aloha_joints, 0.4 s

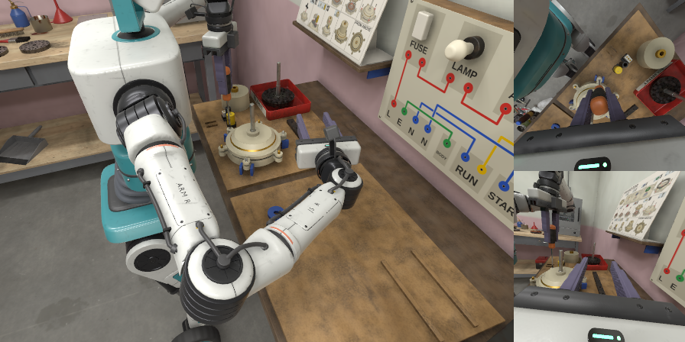R joints 19 81 -33 113 -9 45 -100, 426 -175 208, 28 96 -6, 96 -28 1, 56. L joints 103 28 -72 127 114 -101 -116, 276 81 205, 0 0 -100, 62 78 0, 29. Torso joints 361. Base. Camera 68 -761 649, 25 70 -67, 94 -35 -2
[1.802, 0.491, -1.264, 2.211, 1.989, -1.768, -2.019, 0.23, 0.335, 1.416, -0.579, 1.980, -0.156, 0.791, -1.745, 0.43, 0.361, 0.000, 0.000, 0.000]

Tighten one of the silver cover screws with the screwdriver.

[1.854, 0.499, -1.298, 2.203, 2.016, -1.738, -1.651, 0.00, 0.335, 1.417, -0.579, 1.980, -0.156, 0.791, -1.745, 0.43, 0.361, 0.000, 0.000, 0.000]
